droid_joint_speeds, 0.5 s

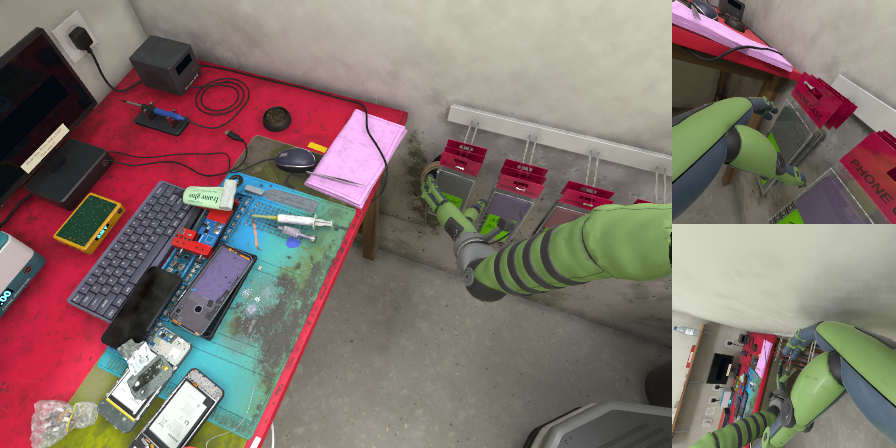R joints 13 11 -3 135 97 46 -47, 538 -151 992, 13 99 -7, 90 -15 -41, 118, tips 15 -28 141, 23 110 144, 6 110 144. L joints -17 69 -35 98 -22 -54 87, 785 143 674, 46 -72 -52, -85 -52 -3, 111, tips 22 -19 151, 25 -143 129, 6 -146 138. Torso joints 346. Camera 412 567 1456, 49 -14 -86, -38 -92 -6

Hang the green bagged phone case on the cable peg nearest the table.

[0.00, 0.00, 0.00, 0.00, 0.00, 0.00, 0.00, 0.00, 0.000, 0.000, 0.000, 0.000, 0.000, 0.000, 0.000, 0.000, 0.000, 0.08, -0.22, -0.12, 0.39, -0.21, -0.28, -0.02, 0.06, 0.000, 0.000, 0.000, 0.000, 0.000, 0.000, 0.000, 0.000, 0.000, 0.000]
